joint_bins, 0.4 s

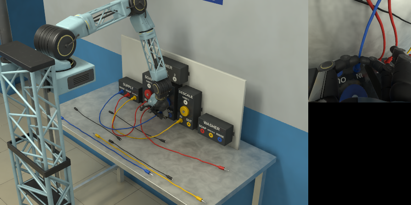R joints -8 79 -19 99 -70 -42 -19, 693 13 70, 24 38 -89, -16 92 35, 0, tips 0 -13 160, 30 95 176, 0 9 162, -30 95 176. Torso joints 907. Camera -898 -1564 1382, 62 62 -48, 71 -71 0

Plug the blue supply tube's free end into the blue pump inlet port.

129 129 128 121 122 128 133 0 128 128 128 128 128 128 128 128 128 128 128 128 128
